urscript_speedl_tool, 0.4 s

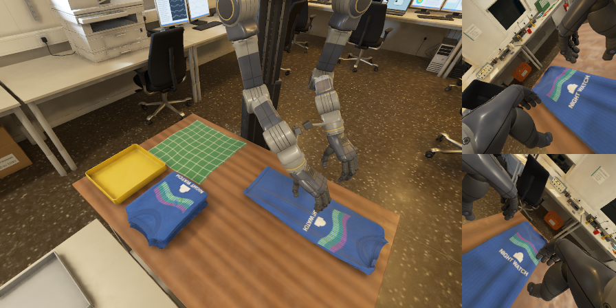R 240 569 422, 2 100 0, 89 -2 -45, 51, tips 14 14 124, 21 80 125, 4 80 126, -12 80 122, -28 83 110. L 364 579 542, 2 100 -4, -47 5 88, 64, tips 15 -7 124, 21 -85 125, 4 -86 125, -12 -86 121, -28 -85 109. Base. Camera 1514, 1 68 73, 100 -1 0

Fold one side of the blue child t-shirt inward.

speedl(in_tool([-0.032, 0.007, 0.131, 0.00, 0.02, -0.25]), a=5) # right
rq_move(120) # right
set_thumb([0.000, 0.000, 0.000]) # right
set_index([0.000, 0.000, 0.000]) # right
set_middle([0.000, 0.000, 0.000]) # right
set_ring([0.000, 0.000, 0.000]) # right
set_little([0.000, 0.000, 0.000]) # right
speedl(in_tool([0.059, 0.005, 0.116, -0.05, 0.00, -0.07]), a=5) # left
rq_move(117) # left
set_thumb([0.000, -0.010, 0.000]) # left
set_index([0.000, 0.007, 0.000]) # left
set_middle([0.000, 0.007, 0.000]) # left
set_ring([0.000, 0.006, 0.000]) # left
set_little([0.001, 0.002, 0.000]) # left
set_base([0.000, 0.000, 0.000])
